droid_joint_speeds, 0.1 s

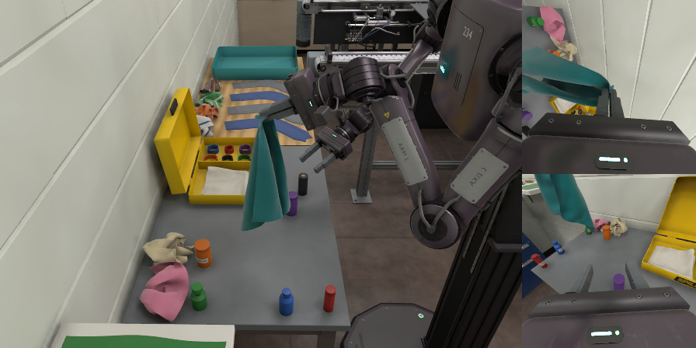R joints -30 60 -27 114 10 3 36, 400 -193 192, 75 51 -42, 57 -82 0, 60. L joints 19 4 -42 131 76 -77 40, 523 64 492, 85 -23 -47, 45 -12 88, 3. Torso joints 929. Base. Camera 506 848 905, 3 -81 -59, -100 -3 -2

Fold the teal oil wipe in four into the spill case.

[0.00, 0.00, 0.00, 0.00, 0.00, 0.00, 0.00, 0.46, 0.00, 0.00, 0.00, 0.00, 0.00, 0.00, 0.00, 0.98, 0.000, 0.000, 0.000, 0.00]
